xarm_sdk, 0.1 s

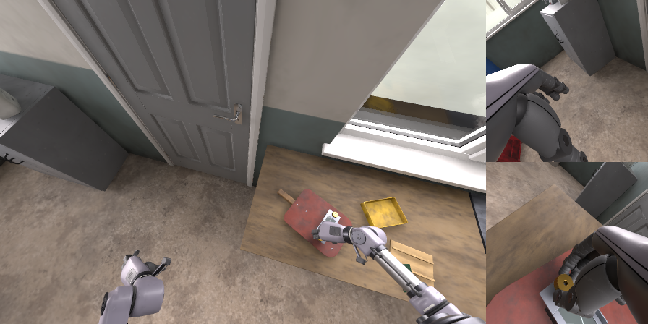R 203 -375 58, 0 -1 -100, 51 86 -1, 17, tips 16 30 124, 22 64 124, 5 62 124, -12 43 56, -28 39 51. L 294 324 179, 13 1 -99, -61 -79 -9, 96, tips 15 12 123, 26 -105 124, 5 -106 125, -16 -106 122, -40 -102 103. Base. Head -15 63. Camera 221 -17 953, 44 -12 -89, -26 -97 0
right.set_servo_cartesian([203.0, -374.8, 58.3, -179.4, 0.6, 149.4])
right.set_gripper_position(153)
right.move_thumb(15.9, 30.3, 123.8)
right.move_index(22.0, 63.6, 124.3)
right.move_middle(5.0, 61.7, 124.5)
right.move_ring(-11.8, 43.0, 56.1)
right.move_little(-27.6, 39.4, 50.9)
left.set_servo_cartesian([293.7, 323.8, 178.6, -174.9, -5.1, -38.4])
left.set_gripper_position(850)
left.move_thumb(15.0, 12.0, 123.1)
left.move_index(25.9, -105.4, 124.4)
left.move_middle(5.0, -106.2, 125.3)
left.move_ring(-16.1, -106.4, 121.7)
left.move_little(-39.7, -102.0, 103.2)
base.move(0.0, 0.0, 0.0)
head.move(-14.9, 62.9)

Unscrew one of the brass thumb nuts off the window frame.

right.set_servo_cartesian([203.3, -373.6, 57.3, -179.9, 0.1, 177.9])
right.set_gripper_position(24)
right.move_thumb(16.8, 48.8, 117.7)
right.move_index(21.0, 55.3, 121.8)
right.move_middle(5.0, 52.8, 120.9)
right.move_ring(-11.6, 42.3, 55.8)
right.move_little(-27.4, 39.5, 50.8)
left.set_servo_cartesian([293.7, 325.0, 179.0, -174.8, -5.1, -38.5])
base.move(-0.1, -0.1, 0.0)
